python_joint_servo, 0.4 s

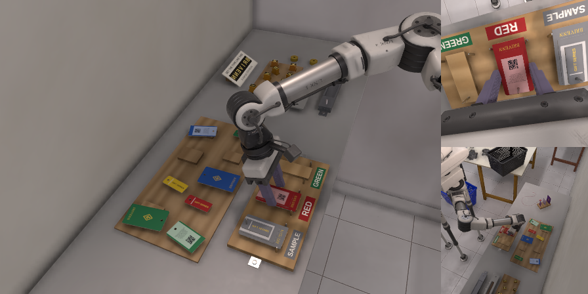R joints 41 106 -103 98 -62 89 42, 689 46 31, -33 -4 -94, -15 99 1, 50. Torso joints 611. Camera 463 538 689, 44 -58 -69, -82 -56 -5
arm.servo_j([0.721, 1.850, -1.804, 1.715, -1.081, 1.546, 0.737])
arm.gripper.move(0.050)
torso.move(0.611)

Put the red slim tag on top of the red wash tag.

arm.servo_j([0.696, 1.886, -1.763, 1.670, -1.052, 1.579, 0.732])
arm.gripper.move(0.037)
